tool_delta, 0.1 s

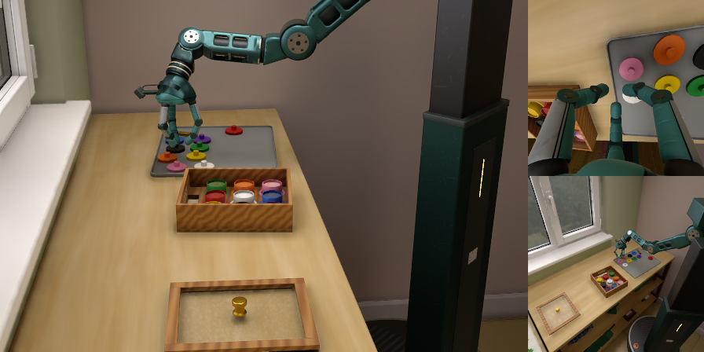R -213 617 1773, 4 99 -14, 59 9 80, 26, tips 0 -21 152, 18 10 152, -19 11 152. Base. Camera 710, 0 37 93, 100 0 0

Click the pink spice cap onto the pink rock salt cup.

R524513522500498511501t500501500i500500500m500500500 B500500500
